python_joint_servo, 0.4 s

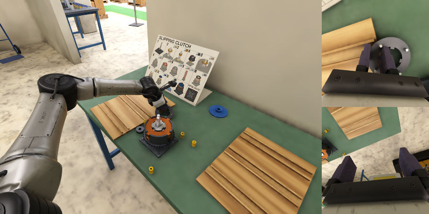R joints 128 7 -104 66 -52 99 -123, 534 1 392, 0 0 -100, 0 -100 0, 94. L joints 99 80 -114 87 -98 44 -6, 542 602 40, 53 6 -85, -25 -94 -22, 23. Torso joints 261. Base. Camera 204 72 569, 39 65 -65, 86 -52 0
right.servo_j([2.242, 0.128, -1.811, 1.149, -0.909, 1.724, -2.151])
right.gripper.move(0.094)
left.servo_j([1.730, 1.392, -1.994, 1.522, -1.705, 0.769, -0.112])
left.gripper.move(0.023)
torso.move(0.261)
base.move(0.000, 0.000, 0.000)

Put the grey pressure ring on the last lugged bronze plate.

right.servo_j([2.242, 0.127, -1.811, 1.147, -0.909, 1.724, -2.151])
left.servo_j([1.784, 1.414, -1.943, 1.552, -1.710, 0.877, -0.068])
left.gripper.move(0.013)
